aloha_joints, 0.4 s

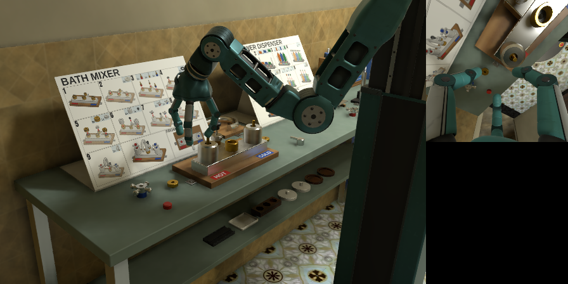R joints 53 20 111 -19 -94 -157, 317 -364 134, 2 0 -100, -12 99 0, 65, tips 0 -41 152, 35 20 153, -35 20 153. Torso joints 715. Base. Camera 1006 373 526, -67 -64 -38, -70 72 1
[0.916, 0.347, 1.937, -0.325, -1.648, -2.734, 0.44, 0.000, -0.041, 0.152, 0.035, 0.020, 0.153, -0.035, 0.020, 0.153, 0.715, 0.000, 0.000, 0.000]

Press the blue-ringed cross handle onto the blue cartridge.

[0.781, 0.492, 1.540, -0.413, -1.463, -2.537, 0.44, 0.000, -0.041, 0.152, 0.035, 0.021, 0.152, -0.036, 0.020, 0.153, 0.715, 0.000, 0.000, 0.000]
